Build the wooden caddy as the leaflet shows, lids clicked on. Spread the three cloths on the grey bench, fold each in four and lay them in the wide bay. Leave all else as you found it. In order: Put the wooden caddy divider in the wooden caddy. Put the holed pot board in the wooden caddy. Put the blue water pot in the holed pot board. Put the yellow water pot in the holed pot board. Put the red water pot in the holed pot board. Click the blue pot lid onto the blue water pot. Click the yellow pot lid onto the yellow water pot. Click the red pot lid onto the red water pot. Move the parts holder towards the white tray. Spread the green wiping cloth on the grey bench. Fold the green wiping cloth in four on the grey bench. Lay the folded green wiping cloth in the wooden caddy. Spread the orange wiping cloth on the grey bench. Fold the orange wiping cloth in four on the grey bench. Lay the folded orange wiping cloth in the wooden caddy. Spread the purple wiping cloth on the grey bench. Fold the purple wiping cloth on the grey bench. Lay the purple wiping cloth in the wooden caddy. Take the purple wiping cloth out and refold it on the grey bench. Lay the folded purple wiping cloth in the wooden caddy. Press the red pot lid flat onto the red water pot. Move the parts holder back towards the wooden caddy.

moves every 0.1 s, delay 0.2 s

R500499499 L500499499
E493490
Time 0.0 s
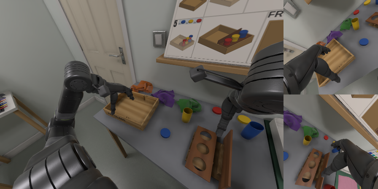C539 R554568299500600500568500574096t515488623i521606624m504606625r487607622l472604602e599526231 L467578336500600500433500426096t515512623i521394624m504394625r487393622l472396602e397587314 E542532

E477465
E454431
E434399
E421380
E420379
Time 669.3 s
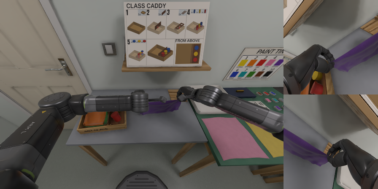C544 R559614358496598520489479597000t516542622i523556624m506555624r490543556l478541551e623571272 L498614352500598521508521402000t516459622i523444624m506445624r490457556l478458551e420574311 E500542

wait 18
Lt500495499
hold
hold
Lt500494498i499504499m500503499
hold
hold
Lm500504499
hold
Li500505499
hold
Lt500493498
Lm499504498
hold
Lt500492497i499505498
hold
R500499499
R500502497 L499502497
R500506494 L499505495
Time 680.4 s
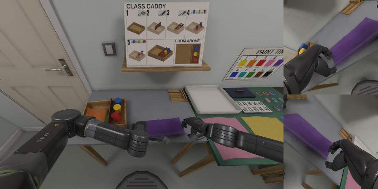C544 R563638318499600505476495597036t515521624i524572625m506572625r490540566l479539560e632568249 L500638314502600504495505400036t515479624i524428625m506428625r490460566l479461559e421591305 E500542

R492495501500484499500 L503495510499517499500
R492495501500484499500 L504495511498517499500
R492495500501484498500 L504495511498516499500
R491494500501483498500 L504495512499517499500
R491494501500483499500e499496507 L504495512499518499500
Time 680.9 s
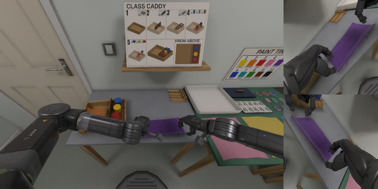C544 R560636319500600504450496587036t515521624i524572625m506572625r490540566l479539560e632566250 L503636319504600501467502406036t515479624i524428625m506428625r490460566l479461559e414583306 E500542

R491494501500483499500 L504495512498518499500
R492495501500483498500 L504495511498517499500
R491495500500482498500 L504495511499517499500
R491495500500482499500 L504495512499517499500e497483504
R491497500501485499500 L506497510499516499500
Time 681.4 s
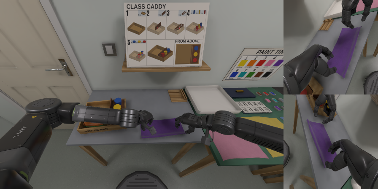C544 R556634319501600505426497568036t515521624i524572625m506572625r490540566l479539560e632566253 L505634325504600497440500420036t515479624i524428625m506428625r490460566l479461559e409576307 E500542

R490500499501487499500 L509499508499513499500
R489502498502489499500 L511501506500511499500
R489502498502489499500 L511502507500510499500
R489502498502490499500 L511501506500510499500
R489501498502490499500 L511501506500510500500
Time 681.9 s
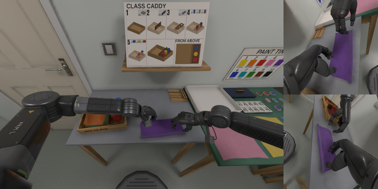C544 R551633319502600507411498546036t515521624i524572625m506572625r490540566l479539560e630567258 L510633330504600494421500439036t515479624i524428625m506428625r490460566l479461559e411570309 E500542

R489502498502490500500 L510502506500511500500
R489502498502490500500 L510502506500511500500
R490502498502490499500 L510501506500510499500
R489501497502489499500 L511501506500510499500
R490501498502490499500 L510501506500510500500
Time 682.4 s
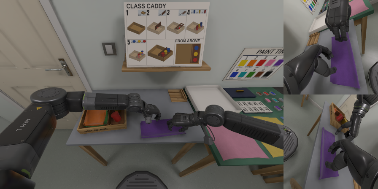C544 R547634319501599510405498531036t515521624i524572625m506572625r490540566l479539560e628569262 L515634333503600493412500453036t515479624i524428625m506428625r490460566l479461559e417568312 E500542

R490501498502490500500 L510501505500510500500
R490501498502490500500e495501510 L510502505500509500500e515501503
R490501498501491499500 L510502505500509500500e516502503
R490501498501491499500 L509501506500509500500
R491502498502491499500 L509501505500509499500
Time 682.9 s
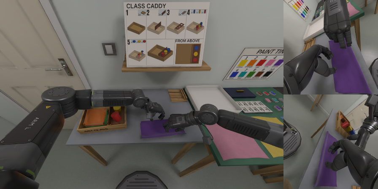C544 R541636318500599514401498511036t515521624i524572625m506572625r490540566l479539560e626571266 L522636337502600492404500471036t515479624i524428625m506428625r490460566l479461559e424569313 E500542

R491502498502491500500 L509501505500509499500
R491502498501492500500 L509501504500508500500
R492502498501494500500 L507502503500506500500
R493504499501496499500 L506505500500504499500
R495506500 L504506499500502499500
